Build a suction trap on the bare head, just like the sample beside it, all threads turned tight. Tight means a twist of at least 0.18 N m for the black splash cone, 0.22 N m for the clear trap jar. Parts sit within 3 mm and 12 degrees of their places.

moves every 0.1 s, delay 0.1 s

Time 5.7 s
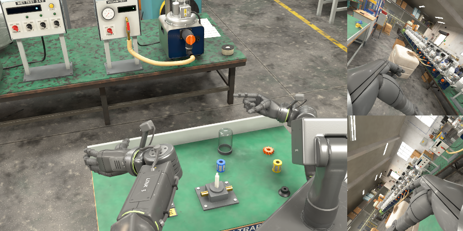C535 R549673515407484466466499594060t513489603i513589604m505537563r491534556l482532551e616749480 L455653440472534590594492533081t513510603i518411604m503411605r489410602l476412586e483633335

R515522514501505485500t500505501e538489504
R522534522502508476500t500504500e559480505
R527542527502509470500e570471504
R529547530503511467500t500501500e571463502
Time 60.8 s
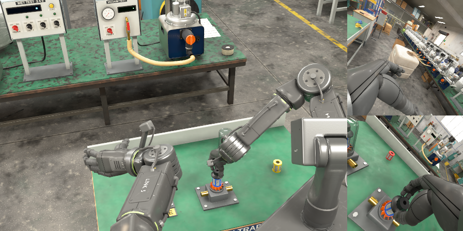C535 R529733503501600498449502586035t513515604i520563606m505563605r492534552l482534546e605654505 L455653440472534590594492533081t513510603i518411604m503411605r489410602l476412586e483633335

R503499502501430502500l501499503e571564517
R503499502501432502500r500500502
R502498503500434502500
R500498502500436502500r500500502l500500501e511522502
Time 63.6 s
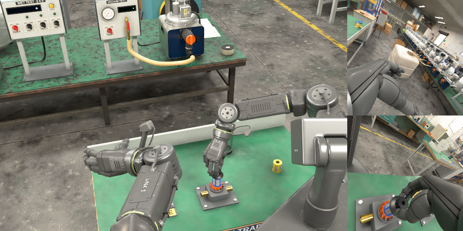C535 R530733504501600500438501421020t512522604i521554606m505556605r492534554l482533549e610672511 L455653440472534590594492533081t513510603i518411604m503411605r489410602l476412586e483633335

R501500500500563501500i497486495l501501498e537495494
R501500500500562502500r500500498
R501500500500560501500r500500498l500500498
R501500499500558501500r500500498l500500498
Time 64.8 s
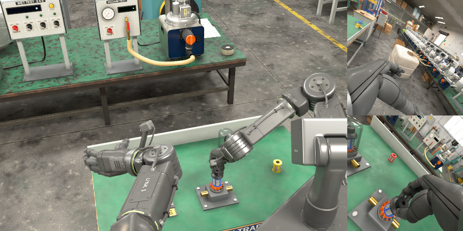C535 R530733504499600499480501598019t511523604i520554606m504555605r491534548l482534543e598656505 L455653440472534589594492533081t513510603i518411604m503411605r489410602l476412586e483633335

R502500499501564499500t504522492m500490496r500501499l500501499e429453451
R502500499501564499500e434462447
R502500500501563500500e444478455
R501499499501549500500e461491469
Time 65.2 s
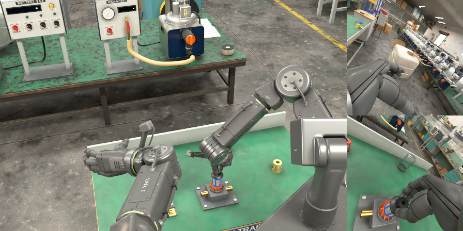C535 R530734504500600500553500585019t512523604i520554606m504555604r491535547l482535543e576642490 L455653440472534590594492533081t513510603i518411604m503411605r489410602l476412586e483633335

R501499499500528500500
R501499499500511500500
hold
hold
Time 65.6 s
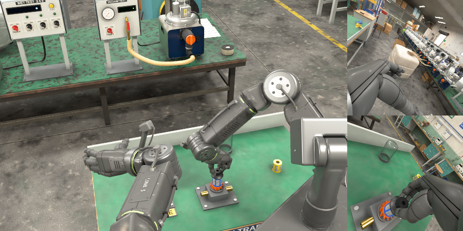C535 R530733504500600500572500569019t512523604i520554606m504555604r491535547l482535543e571642487 L455653440472534590594492533081t513510603i518411604m503411605r489410602l476412586e483633335

hold
R501500499500498500500t502515496i499490497m500494498
R501500499500497500500t500503499i500497499m500498499
R501500499500495500500t500499500i500501500m500501500
R501499500499490500500t500499500i499501500m500501500
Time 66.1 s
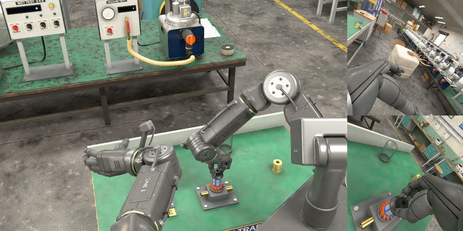C535 R530733504500600501571499570020t512523604i521555606m504555605r491535547l482535543e570642486 L455653440472534590594492533081t513510603i518411604m503411605r489410602l476412586e483633335

R501499500500471500500t500498500i499502500m500502500
R501500500500451500500t500498500i499502500m500502500
R502500500500436500500t500494500i500508500m500507500r500500501l500500501e540494518
R502500499499430500500i500506499m501505500r500498503l501497503e559513539
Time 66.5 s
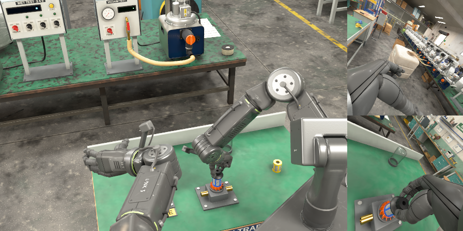C535 R529734504500600500549500587025t512520604i520557606m504558605r491535547l482535543e574640487 L455653440472534590594492533081t513510603i518411604m503411605r489410602l476412586e483633335

R501500498499429501500t500497500m501503500r500499505l500499503e576537555
R501499499499429501500l500499505e587557557
R501499500500429502500r500500502e590572548
R502498502500429502500i500499500r500500502l501499503e586577533
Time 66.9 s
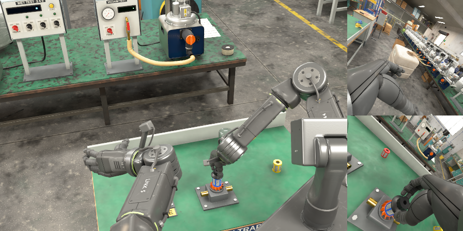C535 R529734503501600498458502591035t512516604i520563605m505563605r492534552l482533547e605654505 L455653440472534590594492533081t513510603i518411604m503411605r489410602l476412586e483633335

R502498503501431502500l501499502e569563517
R503499503501432502500r500500502
R501499502500435502500r500500502l500500501
R500498502500438502500e512521502
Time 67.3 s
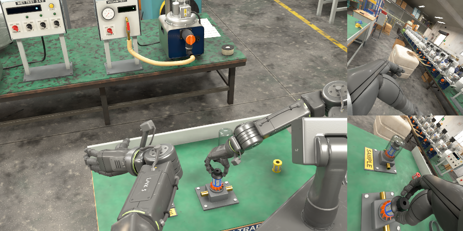C535 R530734503502600499408502540034t512516604i520562605m505563605r492534554l482532550e622669509 L455653440472534590594492533081t513510603i518411604m503411605r489410602l476412586e483633335

R499498502499438502500
R500499502499435502500
R499499500498431502500
R499498499498428502500
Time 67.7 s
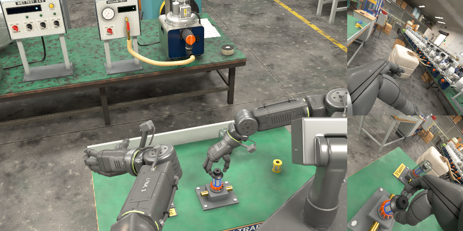C535 R530734504502600501405503468034t512516604i520562605m505563605r492534555l482533550e623676510 L455653440472534590594492533081t513510603i518411604m503411605r489410602l476412586e483633335

R499498498498432501500
R499498497499439501500e449501501
R500499497499446501500e449481496
R500499498500459500500e456468492
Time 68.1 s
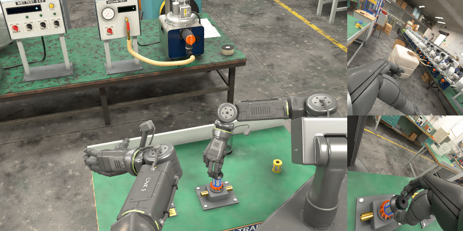C535 R530734504500600500465500406034t512516604i520562605m505563605r492534555l482533550e604679512 L455653440472534589594492533081t513510603i518411604m503411605r489410602l476412586e483633335

R501499500501476500500
R501498501501490500500
hold
hold
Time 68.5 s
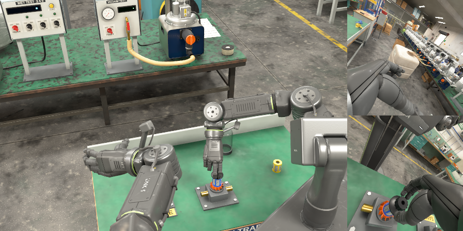C535 R529733504500600500493500400034t512516604i520562605m505563605r492534555l482533550e598673511 L455653440472534590594492533081t513510603i518411604m503411605r489410602l476412586e483633335

R501500499
Rt500502500i500498500m500498500
Rt500505500i500496500m500496500
R501500499500501500500i500496500m500496500
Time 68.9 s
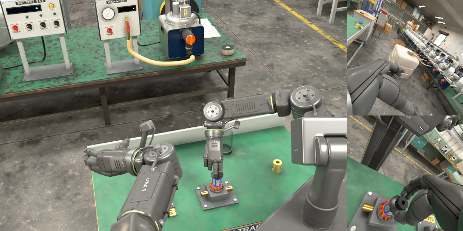C535 R529733504500600500493500400032t512517604i520561605m505562605r492534555l482533550e598673511 L455653440472534590594492533081t513510603i518411604m503411605r489410602l476412586e483633335

R501500499500502500500t500504500i500496500m500496500e499496499
R501500499500503500500t500504500i500496500m500496500e501496499
R501499499500507500500i500496500m500496500
R501499499500515500500t500499500i500501500m500496500
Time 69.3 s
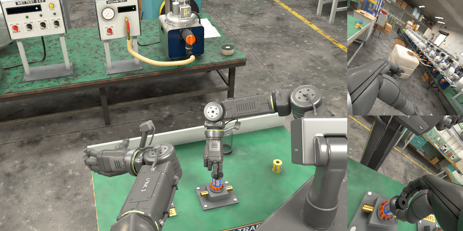C535 R530734504500600500490500400023t512521604i520557605m505557605r492534555l482533550e598672510 L455653440472534590594492533081t513510603i518411604m503411605r489410602l476412586e483633335

R501499500500531500500t501501500i500499500m500499500
R501500500500547500500t502511498i499496499m500497499r500500499l500500499
R502500500500557500500t502520495i499491498m500492497r500500497l501500498e549506502
R502499500500562500500t502519494i499491497m499491496
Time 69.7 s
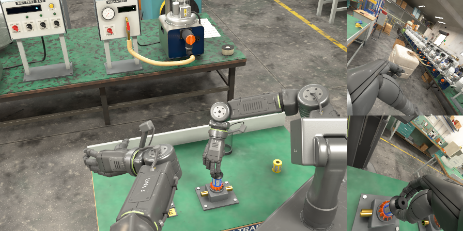C535 R529734504501600500461500408022t512521604i520556605m505556605r492534555l482533550e605671511 L455653440472534590594492533081t513510603i518411604m503411605r489410602l476412586e483633335

R501500500500563501500t503520494i499489497m499489496l501500498e545498496
R501500499500563501500t504520493m499487495r500500498l501500498e537497495
R500499499500561501500t504521493i498488497r500500498
R500500499499558501500t503522492i497488496r500500498l500500498
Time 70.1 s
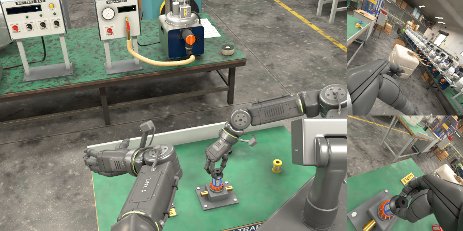C535 R530734504502600501406502466019t512524604i521555605m504556605r492534552l483533547e623671509 L455653440472534590594492533081t513510603i518411604m503411605r489410602l476412586e483633335

R501500498500557501500
R501500498500557501500r500500498l500500498e490484497
R500500499500560501500
R500500499500562501500
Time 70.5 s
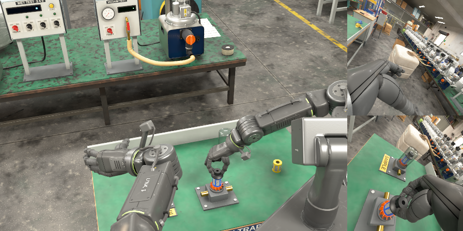C535 R530734504501600499406501533019t512524604i520555605m504555604r492534549l482533545e621665508 L455653440472534589594492533081t513510603i518411604m503411605r489410602l476412586e483633335

R500500499501563501500e455490501
R500500499501564500500i498487496r500501499l500501499e445486498
R500500499501563500500e435472488
R500500499501563499500e428458475
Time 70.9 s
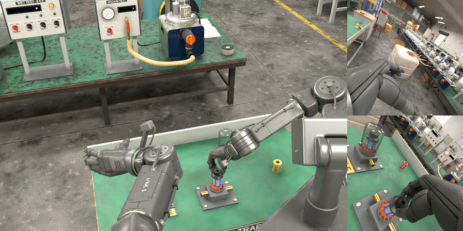C535 R530734504500600499453501588019t511523604i520555605m504555604r492534548l482533544e605660508 L455653440472534589594492533081t513510603i518411604m503411605r489410602l476412586e483633335

R500500499501563499500e426451462
R500500499501564499500t504523491m501490497r499501499l500501499e428453452
R501500499501564499500e434463449
R500500500501564500500e446482460
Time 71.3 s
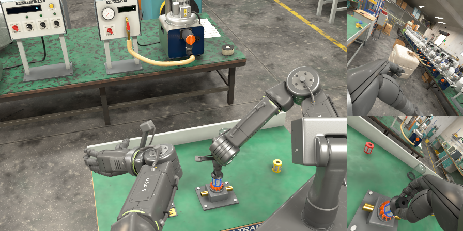C535 R530734504500600499525501597019t511523604i520555605m504555604r492535547l482534543e581645495 L455653440472534589594492533081t513510603i518411604m503411605r489410602l476412586e483633335

R500500500501551500500
R500500500500531500500
hold
hold
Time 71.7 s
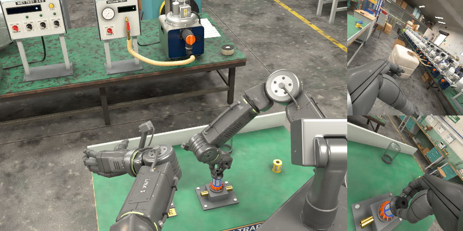C535 R530734504500600501570500572019t510523604i520555605m505555605r491535547l482535543e572644489 L455653440472534590594492533081t513510603i518411604m503411605r489410602l476412586e483633335

Rt507523491r500501500
hold
Rt505517495i499492497m500493497
R500500500500499500500t501505499i500497499m500498499r500499500
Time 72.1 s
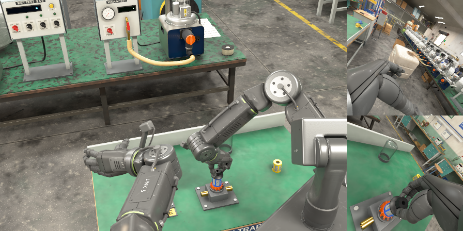C535 R530734504500600500572500569019t511523604i520555605m505555605r491536547l482535543e572644489 L455653440472534590594492533081t513510603i518411604m503411605r489410602l476412586e483633335

R500500500500498500500t499499500i500501500m500501500
R500500500500495500500t499499500m500502500
R501499499500488500500t500498500i499502500m500502500
R501499499500469500500t500498500i500502500m500502500
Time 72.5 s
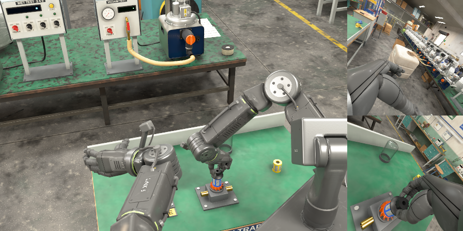C535 R529734504500600501569499572023t509521604i520556605m504557605r491535547l482535543e572644489 L455653440472534590594492533081t513510603i518411604m503411605r489410602l476412586e483633335

R501499500500449501500t501494500i500506500m500506500r500500501l500500501e525486504
R502500499499436500500t502495500r500500503l500499503e539491514
R502500498499430500500t502497500m501504500r500499503e558511534
R502500498499429500500r500499505l501499504e575538550
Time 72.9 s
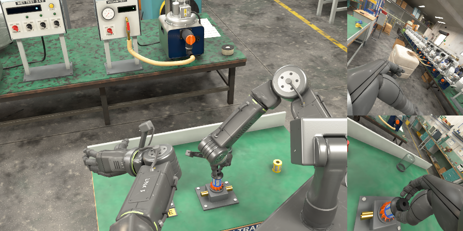C535 R529734504500600500528500596032t510516604i520561605m504562605r491535548l482534544e579640491 L455653440472534590594492533081t513510603i518411604m503411605r489410602l476412586e483633335

R501500499499429501500t501500500l500500503e587560554
R501499501500429502500r500500504e589572544
R502499502501430502500r500500502l500500501e583571529
R503499502501431502500r500500502l500500501e567558514
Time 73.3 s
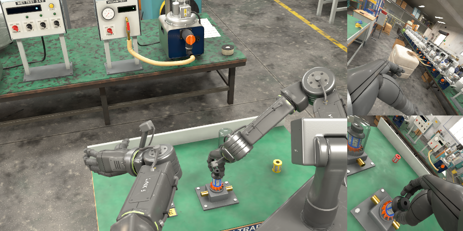C535 R529734503501600498438502579034t512516604i520562605m505563605r492534554l481534548e613662508 L455653440472534590594492533081t513510603i518411604m503411605r489410602l476412586e483633335

R503499502501432502500
R502499502500435502500l501500501
R500498502500438502500e511521502
R499498502499438502500
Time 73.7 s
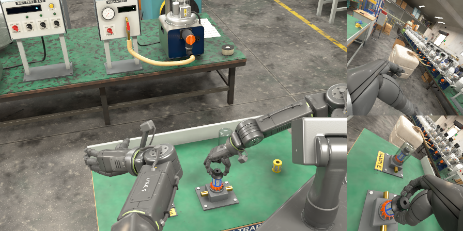C535 R530734503502600500401502511034t512516604i520562605m505563605r492534555l482533549e625672509 L455653440472534590594492533081t513510603i518411604m503411605r489410602l476412586e483633335

R499499501499434501500l500499501
R499499500498431501500
R499499498498428502500e456512506
R499498498498432502500
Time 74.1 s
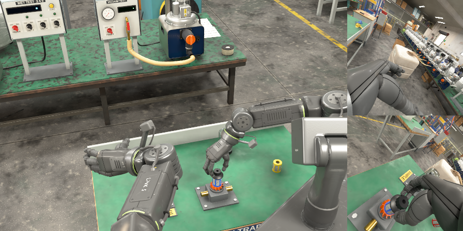C535 R530734504502600501421502438034t512516604i520562605m505563605r492534555l482533550e616679511 L455653440472534589594492533081t513510603i518411604m503411605r489410602l476412586e483633335

R500498497499439501500e451498500
R500499497499446500500e449481495
R501499498500461500500e457473493
R501498500501478500500
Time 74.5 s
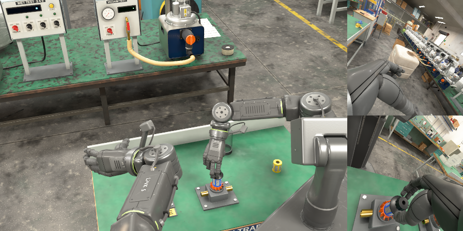C535 R530734504500600499481499402034t512516604i520562605m505563605r492534555l482532550e600675511 L455653440472534589594492533081t513510603i518411604m503411605r489410602l476412586e483633335

R501499501501492500500
hold
hold
hold
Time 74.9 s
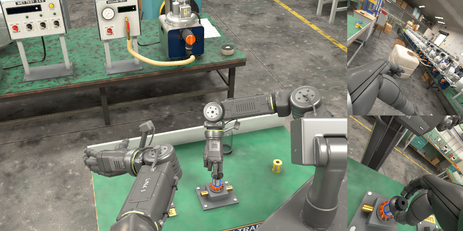C535 R530734504500600500493500400034t512516604i520562605m505563605r492534555l482532550e598673511 L455653440472534590594492533081t513510603i518411604m503411605r489410602l476412586e483633335

R501499499t501503500i500496500m500497500
Rt501504500i500495500m500496500
R501499499500501500500t500504500i500495500
R501499499500503500500t500504500i500495500m500496500
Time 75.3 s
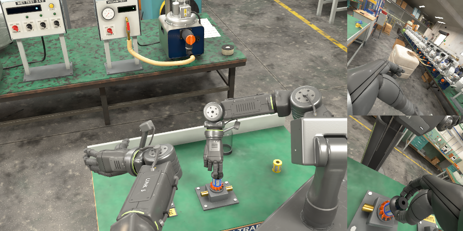C535 R530734504500600500493500400028t513518604i520559605m505560605r492534555l482532550e598673511 L455653440472534590594492533081t513510603i518411604m503411605r489410602l476412586e483633335

R501499499500508500500i500495500m500496500
R501499499500515500500t500503500i500495500m500496500e510497501
R501500500500529500500t500499501i500501500m500496501
R501500500500543500500t501500500i500498499m500501500
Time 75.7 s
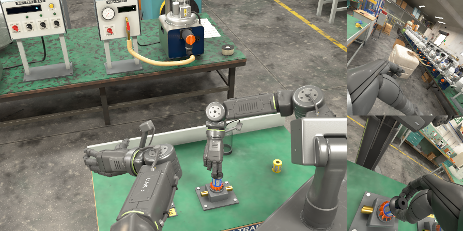C535 R530734504501600500481500402022t512521604i520555606m505556605r492534555l482532550e600673511 L455653440472534590594492533081t513510603i518411604m503411605r489410602l476412586e483633335

R501499500500553500500t501510497i499493498m500497498r500500499l500501499
R501499500500557501500t502521494i498488497m499491496r500500497l501500498e545504500
R501499500500558501500t503526491i497485496m499487495l501500498
R501499500500558501500t503524491i497486495l501500498e537500496
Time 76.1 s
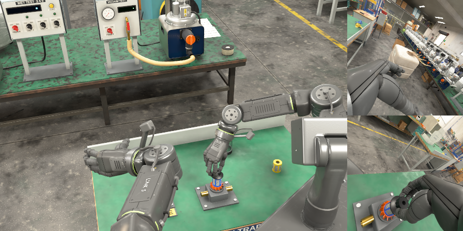C535 R530734504501600500428501430020t512523604i521554605m505557605r492534554l482533549e613672511 L455653440472534590594492533081t513510603i518411604m503411605r489410602l476412586e483633335

R501499500500557501500t503524491i497484495m500486495r500500498l501500498e530499495
R500499500500557501500i498484494r500500498e521500496
R501499499500557501500r500500498l500500498e512503498
R501499499500556501500r500500498l500500498
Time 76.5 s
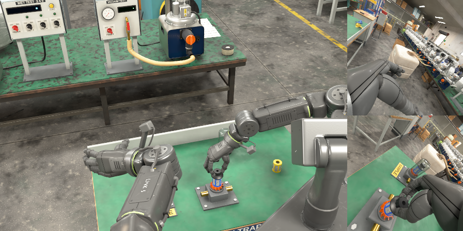C535 R530734504501600499400501499019t512523604i521554605m506557605r492534551l483533546e625672509 L455653440472534590594492533081t513510603i518411604m503411605r489410602l476412586e483633335

R500499500500551501500
R500499500501544501500i496486495r500500498l500501498
R500499500501539501500
R501499500501536501500
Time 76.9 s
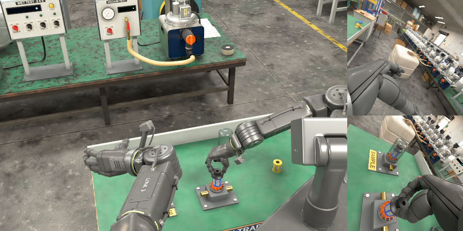C535 R530734504500600499412501547019t511523604i521554605m506556605r492533549l482533544e623672509 L455653440472534590594492533081t513510603i518411604m503411605r489410602l476412586e483633335

R501499500500536500500t506524491r500501499l500501499e474493502
R501499500500534500500
R501499500500524500500e477490499
hold
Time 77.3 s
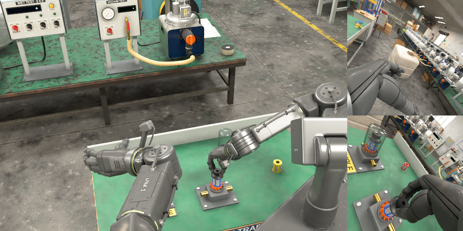C535 R530734504500600500438500578019t512523604i520554605m506556605r492534548l482535543e615670510 L455653440472534590594492533081t513510603i518411604m503411605r489410602l476412586e483633335

Rr500501499
hold
hold
R501499500500512500500
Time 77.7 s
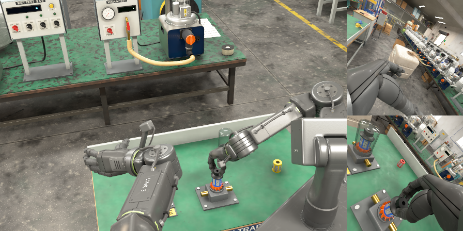C535 R530734504500600500443500582019t512523604i520554605m506556605r492535547l482535543e612669510 L455653440472534590594492533081t513510603i518411604m503411605r489410602l476412586e483633335

R501499500500523500500e475485496
R501499499500532500500e464475492
R501499499500534500500e460469487
R501499499500535500500e459468483
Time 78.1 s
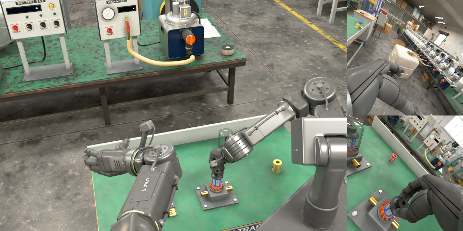C535 R529734504499600500471500596019t511523604i520554605m506556605r492535547l482535543e603662508 L455653440472534589594492533081t513510603i518411604m503411605r489410602l476412586e483633335

R502499500500534500500e460469480
R502499500501524500500
R502498500501513500500
hold
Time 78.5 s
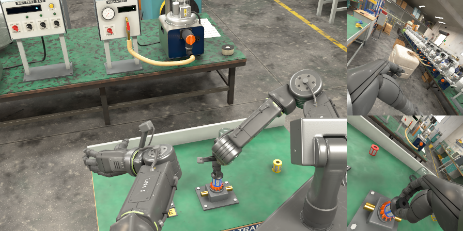C535 R529734504499600501501499600019t509523604i520553605m506556605r492535547l482535543e592654504 L455653440472534590594492533081t513510603i518411604m503411605r489410602l476412586e483633335

Rt509525491m498486494r499501500
hold
hold
R502499500499506500500e493494495
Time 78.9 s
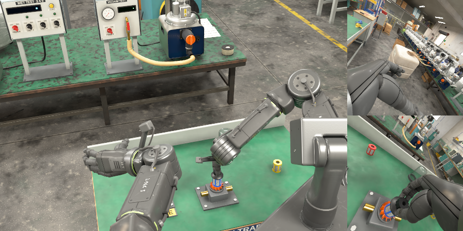C535 R529734504499600501502499600018t510523604i520553605m505555605r491536547l482535543e592654503 L455653440472534590594492533081t513510603i518411604m503411605r489410602l476412586e483633334

R502499500499511500500e487490491
R502499499500515500500e483488489
R502499499500517500500e482490489
R502499499500517500500e483491489
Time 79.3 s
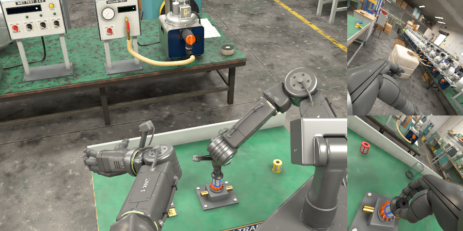C535 R529734504499600500517500599018t510523604i520553605m505555605r491536547l482535543e587650500 L455653440472534590594492533081t513510603i518411604m503411605r489410602l476412586e483633335

R502499499500517500500t510525490i498486495m500488495e484492489
R502499499500512500500
hold
hold
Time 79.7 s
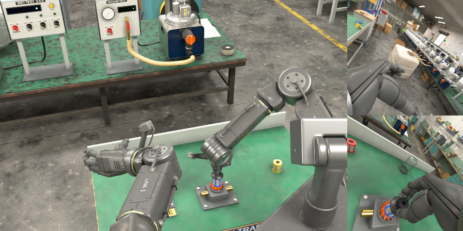C535 R529734504500600501532499595018t510523604i521553605m505555605r491536547l482535543e583648498 L455653440472534590594492533081t513510603i518411604m503411605r489410602l476412586e483633335

hold
R502499500499506500500e495497496
R502499500499511500500t512525490m499487495e490495493
R502499499499515500500e487494490
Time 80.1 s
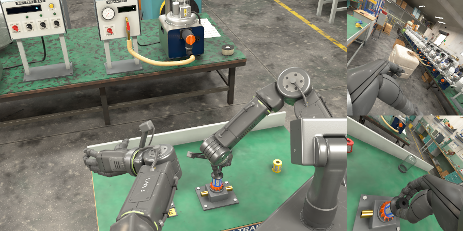C535 R529734504500600500537500593018t510523604i522552605m505555605r491536547l482535543e581647496 L455653440472534590594492533081t513510603i518411604m503411605r489410602l476412586e483633335

R502499499500516500500
R502499499500512500500e490498493
hold
Rt513525490i496486495
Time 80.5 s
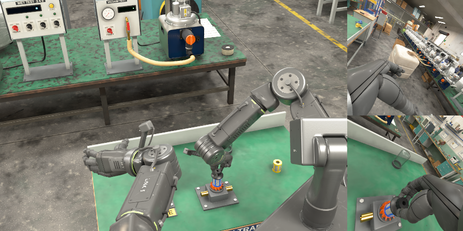C535 R529734504500600501550499587018t510523604i522552605m505556605r491536547l482535543e578646494 L455653440472534590594492533081t513510603i518411604m503411605r489410602l476412586e483633335

hold
hold
Rt507513496i498492497m500493497
R502498500t499500500i501500500m500499500e498496496
R502497500t500499500i500501500m500501500e497493493
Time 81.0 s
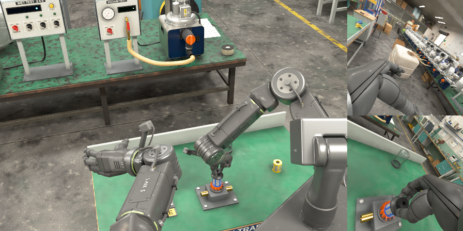C535 R529734504500600501550499587019t510523604i522553605m505556605r491536547l482535543e578645493 L455653440472534590594492533081t513510603i518411604m503411605r489410602l476412586e483633334

R502494500t500499500i500502500m500502500e498490491
R501486501500498500500t501499500i499502500m500503500e502485489
R502477506500496500500t501498500i500502500m500503500e508480488
R505471523500488500500t502493500i499509500m500508500r500500501l500500502e523481496
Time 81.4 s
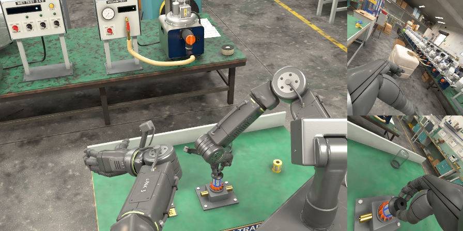C535 R530731504500600501549500587024t509520604i522555606m505558605r491536547l482535543e578640490 L455653440472534590594492533081t513510603i518411604m503411605r489410602l476412586e483633335

R508472542499481500500t502488500i499514500m500512500r501497503l500499503e537489508
R511479558499476500500t502485500i498517500m500516500r500498505l501498503e548503522
R513486566500473500500t501484500i499518500m500517500r500499503l501499504e552517530
R513492569500472500500t501483500i499518500m500518500r500500502e555531535
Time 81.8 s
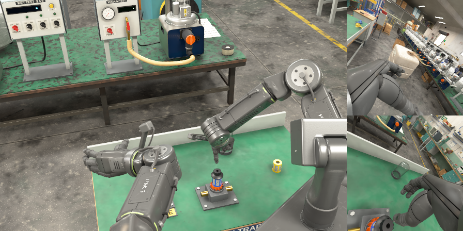C535 R532722518500600499529501596052t512507604i521571606m505573606r492534551l482533546e593639494 L455653440472534590594492533081t513510603i518411604m503411605r489410602l476412586e483633335

R513495570501472501500t501485499i500514499m500514500r500500502l500500503e555542536
R513498570501473501500i500508498e551549533
R514503570501474501500r500500502e542553528
R514513568501477500500r500500502e531553522
